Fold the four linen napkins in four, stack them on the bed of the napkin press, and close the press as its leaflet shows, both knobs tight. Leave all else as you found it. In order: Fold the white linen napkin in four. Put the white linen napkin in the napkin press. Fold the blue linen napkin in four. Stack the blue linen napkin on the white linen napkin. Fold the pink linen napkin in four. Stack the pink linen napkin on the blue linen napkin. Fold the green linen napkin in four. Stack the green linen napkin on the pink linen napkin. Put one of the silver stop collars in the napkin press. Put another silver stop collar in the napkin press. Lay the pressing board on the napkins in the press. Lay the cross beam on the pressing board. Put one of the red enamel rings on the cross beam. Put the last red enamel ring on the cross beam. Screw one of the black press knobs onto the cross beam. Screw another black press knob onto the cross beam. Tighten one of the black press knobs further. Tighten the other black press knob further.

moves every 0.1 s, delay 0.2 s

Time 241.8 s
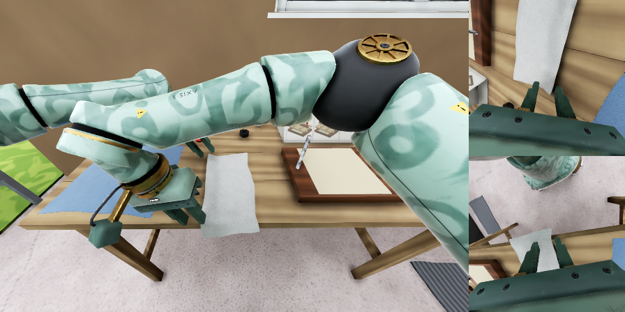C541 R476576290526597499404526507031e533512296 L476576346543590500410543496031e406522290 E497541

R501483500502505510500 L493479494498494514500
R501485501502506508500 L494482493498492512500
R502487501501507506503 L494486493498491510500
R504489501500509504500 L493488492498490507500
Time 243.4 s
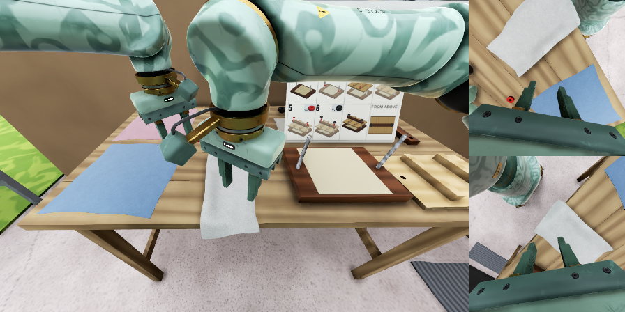C541 R504557295501600500420501559043e575509297 L464556328503600502426503433043e408497279 E497541

R522499503500505500500 L497499490499493502500e497499498
R511499501500503499500 L498499494499496501500
R503499499
R500499499500500500500
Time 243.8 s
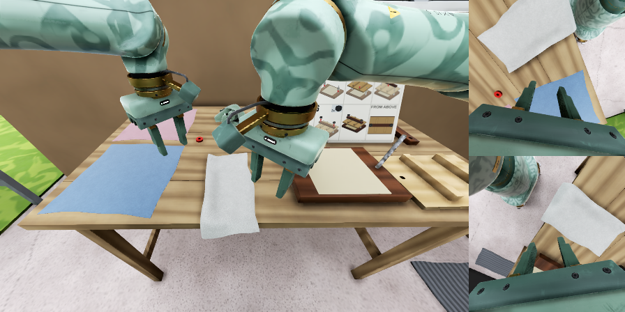C541 R514557297500600500425500566043e586510295 L462556324500600501434500425043e406496278 E497541

hold
B499500500
B492500500
B478500500
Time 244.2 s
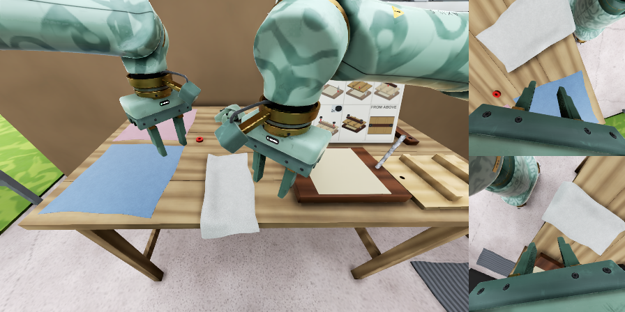C541 R514557297500600500425500566043e586510295 L462556324500600500434500425043e406496278 E497541

B463500499
B452500499
B447500499
R500501501 B446500499
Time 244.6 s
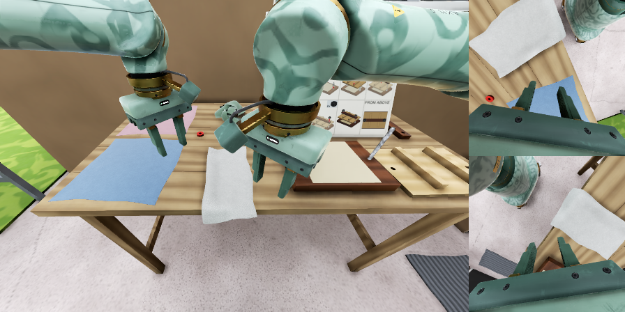C541 R514557296500600500425500566043e586510295 L462556324500600500434500425043e406496278 E497541

B452500499
B461500499
B474500500
B490500500
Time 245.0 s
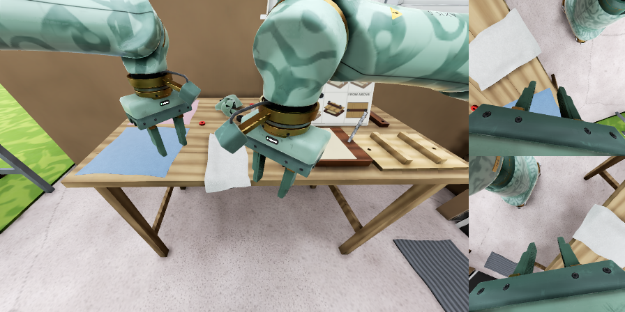C541 R514557297500600500425500566043e586511295 L462556324500600501434500425043e406497278 E497541

hold
hold
hold
hold
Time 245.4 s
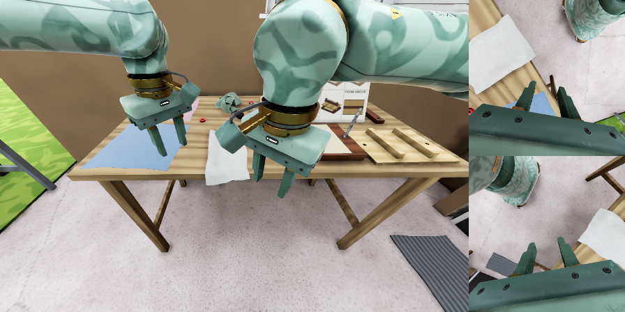C541 R514557297500600500425500566043e586510294 L462556324500600500434500425043e406496277 E497541

hold
hold
hold
hold
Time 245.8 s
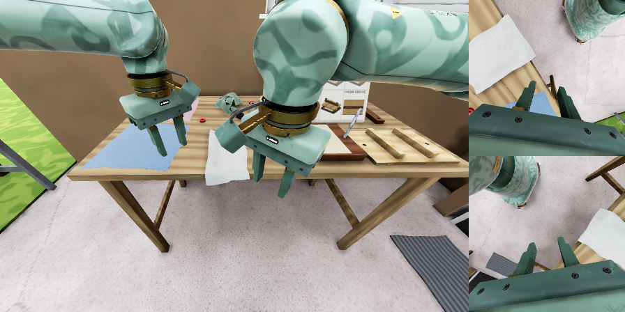C541 R514557297500600500425500566043e586510295 L462556324500600500434500425043e406496278 E497541

hold
R499500499499499501500
R497500497498497503500
R495500495498496504500e503500499
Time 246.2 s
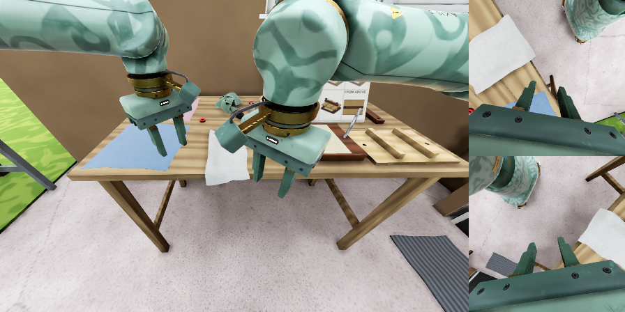C541 R513557297500600500425500566043e586511295 L462556324500600500434500425043e406496278 E497541

R493500492497495506500e504499498
R491499490495493508500e506501498
R488499488493492511500e508503498
R486497486493491513500e509502497
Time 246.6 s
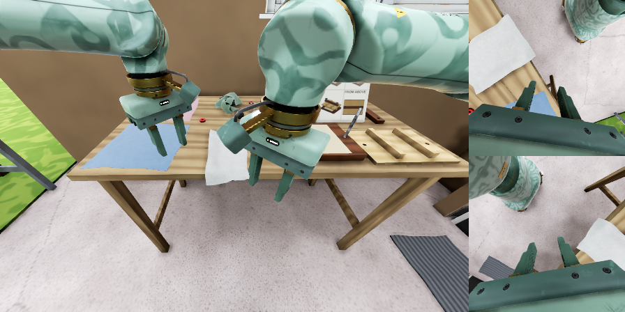C541 R510557294491599494420496559043e588511294 L462556324500600500434500425043e406496278 E497541

R483495484492491516500e508503497
R480491483491491518500e510504497
R479487481491492521500e512505496
R477482481491494524500e513508496
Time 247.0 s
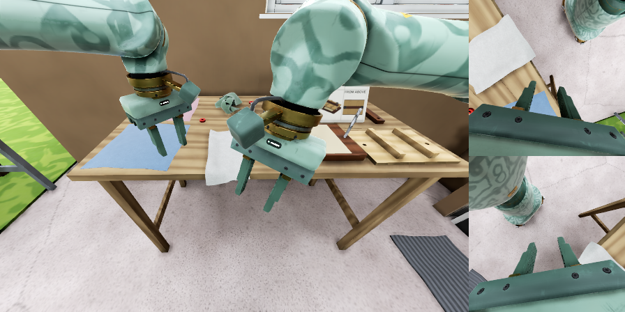C541 R503555287471593479414484549043e591512293 L462556324500600500434500425043e406496278 E497541

R475477483490496526500e515507495
R475470486490498528500e514506494
R475464490490501530500e515508494
R477458497490505531500e516508493
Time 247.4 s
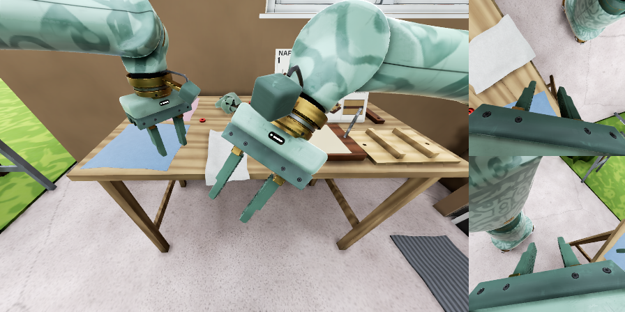C541 R494547280444576466420462547043e595514292 L462556324500600500434500425043e406496278 E497541

R479454506490509532500e516507492
R484452515491514531500e517508491
R489452525491518529500e514508492
R495455534491522527500e513508492
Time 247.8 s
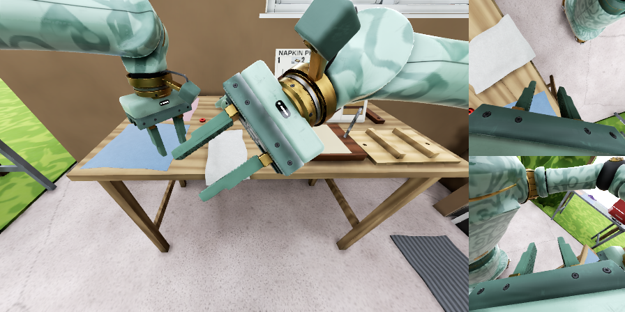C541 R483526282411531467454437563043e603517288 L462556324500600500434500425043e406496278 E497541

R499461541491525523500e513508493
R504470544491526518500e508506495
R506481544490527514500e505504497
R507493542490528508500e502502499
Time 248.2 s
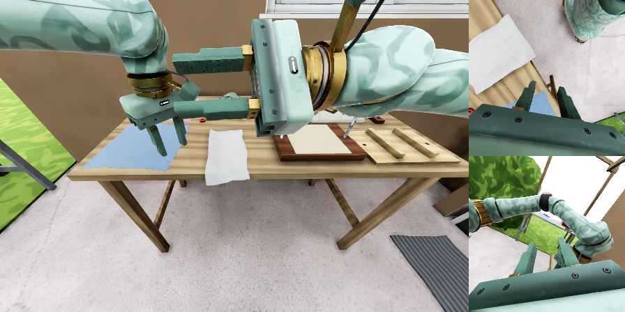C541 R482510297400499495497438578043e607519285 L462556324500600500434500425043e406496278 E497541

R507503537490527503500e498501502
R507515531489525497500e495499504
R507525524490523492500e492496505
R508532517491521487500e491493505
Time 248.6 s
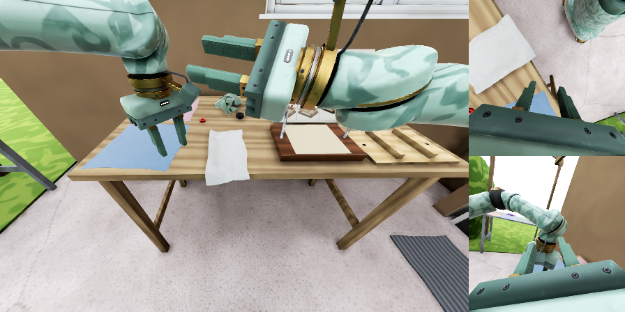C541 R485510316408494540538453580043e608520285 L462556324500600500434500425043e406496278 E497541

R510537510491519483500e491494506
R513541504492516480500e488494506
R516542500493514477500e489493506
R519541495494512475500e490494506
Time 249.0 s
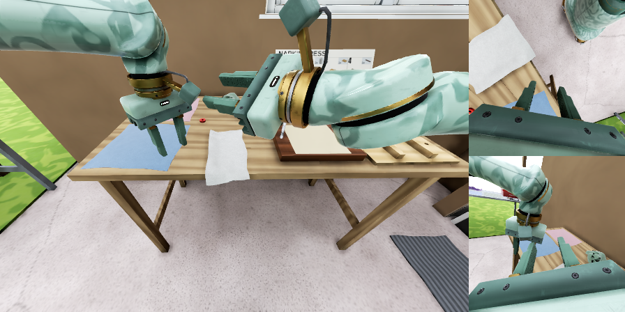C541 R490526322425520563549452573043e604518288 L462556324500600500434500425043e406496278 E497541

R521536491496509474500e491493505
R523533488497506474500e490494504
R523529488497505475500e490495505
R523524488498503476500e490495504
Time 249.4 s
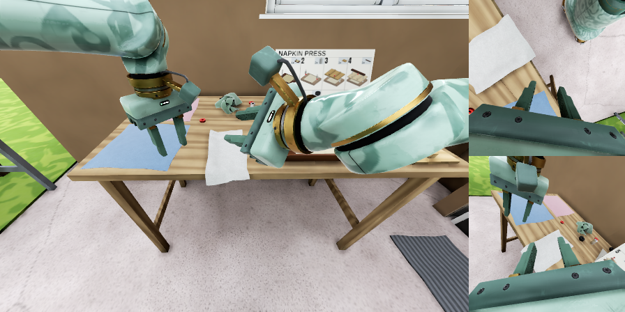C541 R498541320445546570540441570043e601516289 L462556324500600500434500425043e406496278 E497541

R522519488498501477500e492495503
R521515489499500479500e492495502
R518512489499499481500e492497503
R515510491499499484500e492498503
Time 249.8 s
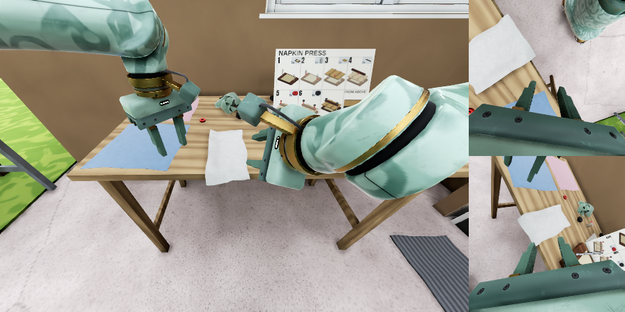C541 R510552314470564570517431571043e597515291 L462556324500600500434500425043e406497278 E497541

R512507493500499487500e495496502
R510504495500499490500e496497501
R507502496500499493500e497497500
R503501497e499498500
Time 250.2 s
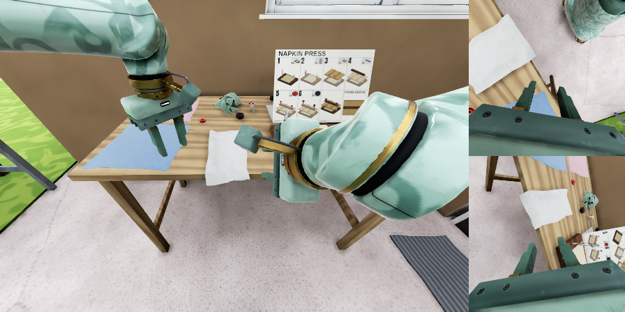C541 R515556311482569570502429571043e595514292 L462556324500600500434500425043e406497278 E497541

R501500498500500499500e499499500
Re498500500
hold
hold
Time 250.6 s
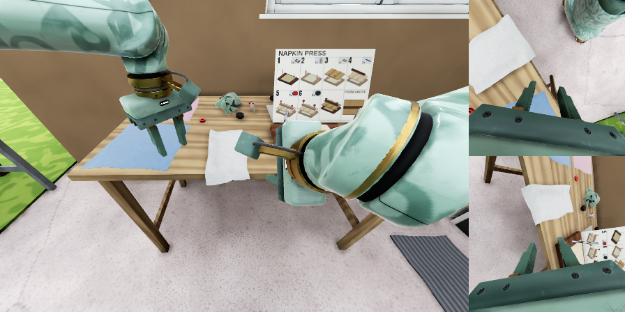C541 R516556311485570569498430571043e595513292 L462556324500600500434500425043e406497278 E497541

R500500501 L501500498503498499500
R500500502501500500503 L501500496506496497503
R499500503502500500500 L502501494509494495500
R498502504503500500500 L503502493511492494500
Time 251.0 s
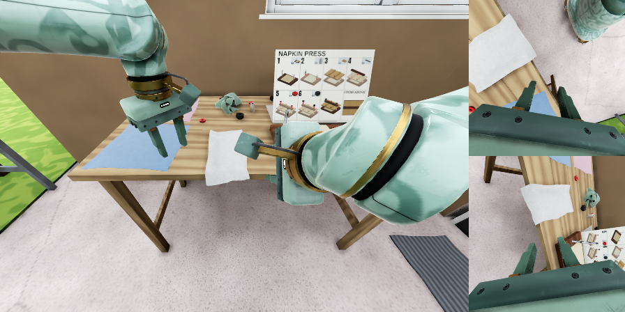C541 R516557311485570570499429571046e595514292 L462557323502600505436505423046e403497276 E497541

R499504504503500500500 L504504494512491494500
R499504504503500500503 L505505495512491493503
R498505504502500500500 L505506495512491493500
R497507504502500500500 L505507495512491494500
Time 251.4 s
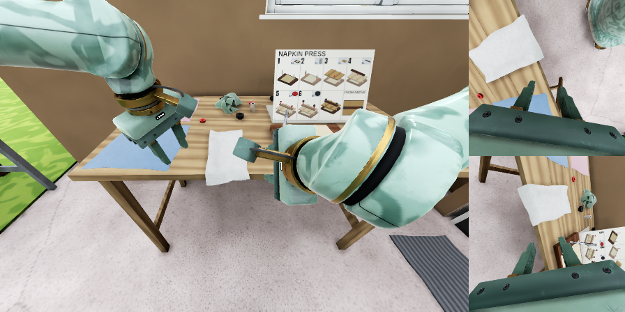C541 R516558314484567573499426567049e594516293 L464558321510597524448525418049e396497272 E497541

R497509505503500500500 L506508496513491494500
R497510504503500500500 L507509497513491493500
R497510504503500500500 L506510498512491493500e496505500
R497510504503500500504 L506511498512491494504e498510506
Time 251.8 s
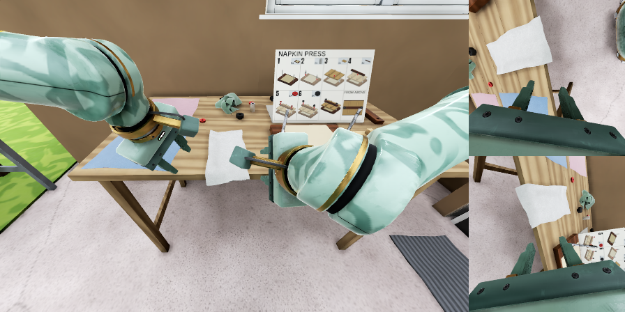C541 R514562316485564575499424565049e592520295 L467562320514589544463546419049e393497269 E497541

R497512503502500500500 L507512499512492494500
R496512503503500500500 L507512499513492493500
R496513503503500500500 L507513499513491493500
R496514504502500500500 L508513500512491494500
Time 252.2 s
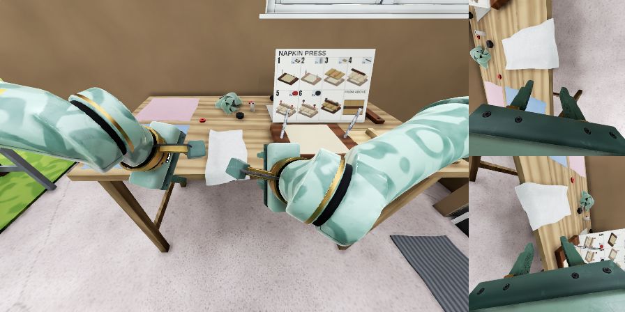C541 R513567317485561578499421561053e589524297 L470567319516577562479564426053e394500272 E497541

R495515504502500500500 L509514500513491494500
R495514504503500500503 L508515500513491494503
R495515504506500500500 L508516501514493494500
R493517504509499500500 L509517502515495496500
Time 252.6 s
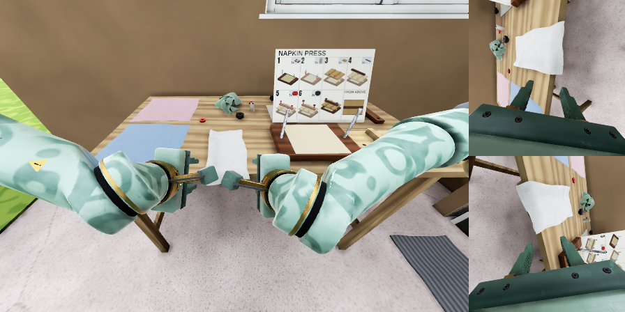C541 R511574319485558580499419558055e586530300 L473574319513562577495578438054e403505281 E497541

R491521504513499500500 L510521503515497498500
R490524504516500500500 L510523504516499499500
R490521502513500500500 L508520504513500500500
R492514500509500500500 L506514502509500500500
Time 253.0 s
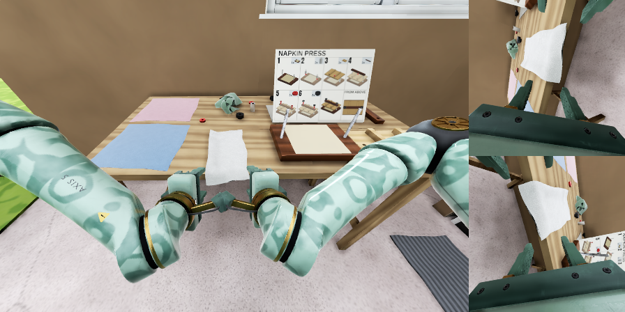C541 R507583321484542589499409542056e579542302 L478583320512542590501591458056e416519293 E497541

R496507499505500501500 L504507500506500500500e506522505
Le499510502
hold
hold
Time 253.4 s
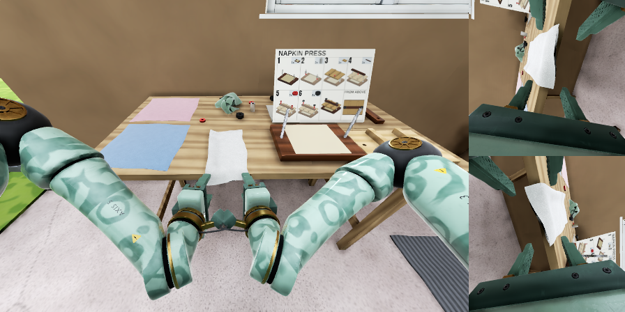C541 R505587322484534593499406534056e575548303 L480587321512533593501594466056e419528295 E497541

hold
hold
R500503501502500499500 L500504501501500500504e497508501
R500506502504500499504 L500509502503500500510e497517502
R500507505505499500500 L499510504504500500500e497521501
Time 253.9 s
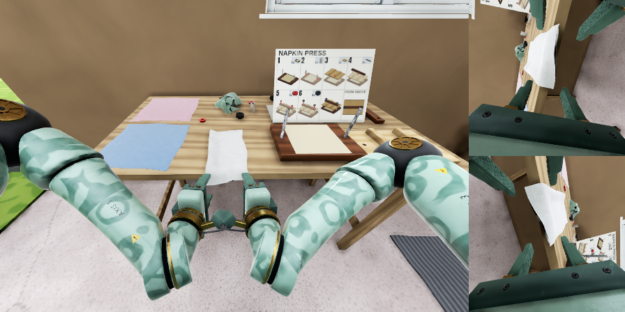C541 R505587322484534593499406534056e575548303 L480587321512533594501594466057e419528295 E497541

R500506507505499500500 L499508506504500501500e496518500
R500503509503500500500 L499504509503500501500e496509499
R499500512 L499501511e496502498
R499499515 L499500514e493499498
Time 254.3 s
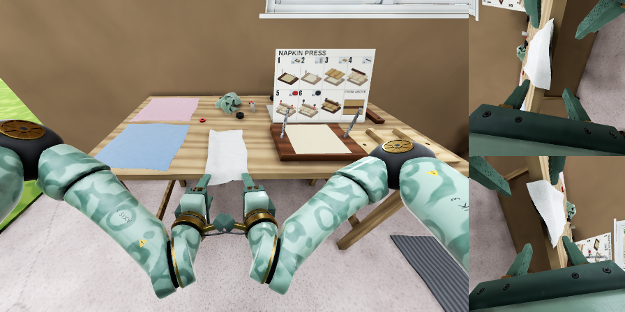C541 R505590325484527595499404527060e574549303 L479592324511528595500596472066e417536296 E497541

R499499516 L499500517e491500498
R500498515 L499499516e492500498
R500497512 L499499512e494500498
R500498506
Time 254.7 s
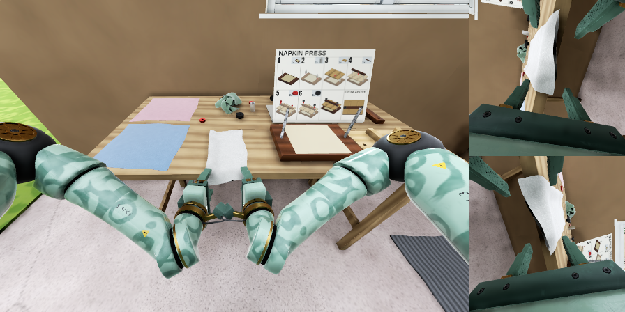C541 R504590332484527595499404527060e574543303 L479592331511528595500596472066e414536295 E497541

L500499501
R500500499
hold
R500499499
R500497499 L500496499
R500495499500500500497 L500492499500500499496
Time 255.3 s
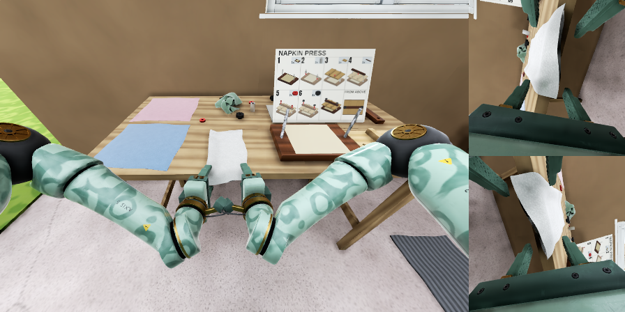C541 R504590334484527595499404527060e574542304 L479592333512528595500596472066e413536294 E497541

R500492499 L500489499
R500491499 L501487499501500500497
R500492499500501501500 L501488499
R500493499500501501494e499494500 L500490499500500500495
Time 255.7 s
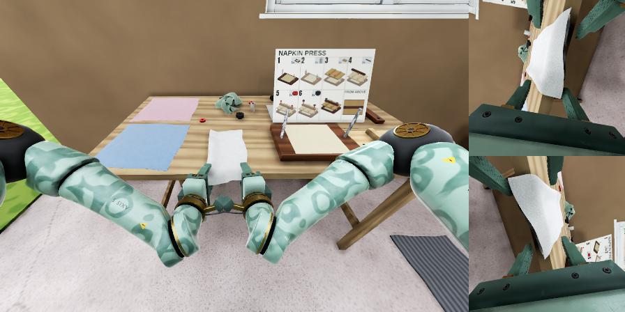C541 R504587334484527595499404527057e574540303 L479588333512528595501596472059e412534294 E497541

R500495499e499494500 L500493499
R500497499500500500490 L500496498500500500489
L500500498
R500500499500500500491 L500501497501500500490
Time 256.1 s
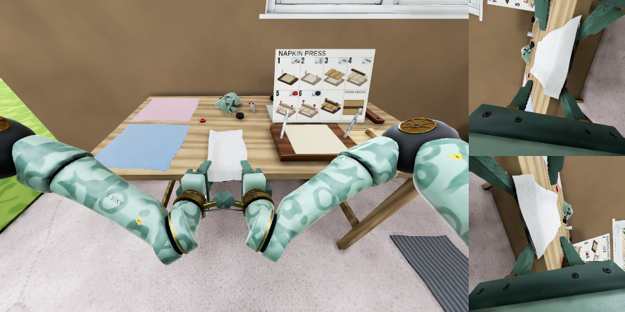C541 R504585334484527595500404528041e574539304 L479585333512528595501596472043e412532294 E497541

R500500498 L500501496
R500501498500500500490 L500501496500500500489
R500502498 L500502497
R500502498500500500488 L500503496500500500490
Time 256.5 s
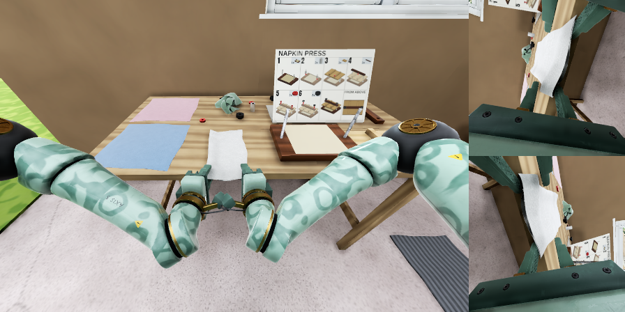C541 R504586333484528595500404528022e574539304 L479585332512527596501596473022e412533294 E497541

R500503498 L500503496500500500490e502502501
R500504498500500500490 L500504495500500500494e503503501
R500503498 L501503496500500500494
R500503497500500500500 L501503497500500500495
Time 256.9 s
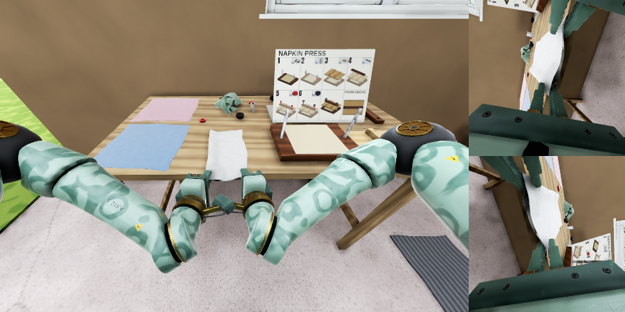C541 R504587332484528595500404528002e574541304 L479587330512527596501596473003e412535294 E497541

R500503498
hold
hold
hold
